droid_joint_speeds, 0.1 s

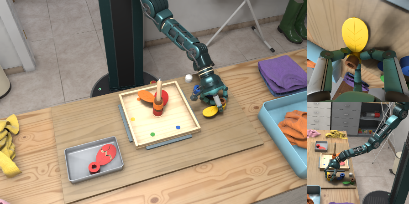R joints -30 35 47 -24 -27 -123, 619 323 40, 24 39 -89, -97 8 -23, 31, tips 0 -27 153, 13 8 137, -26 15 154. Torso joints 746. Camera 1278 -95 966, -61 13 -78, 18 98 3

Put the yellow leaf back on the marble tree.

[0.07, -0.23, 1.07, 0.38, -0.79, -0.47, 0.89, 0.000, -0.014, -0.001, 0.000, 0.000, 0.000, 0.000, 0.000, 0.000, 0.000]
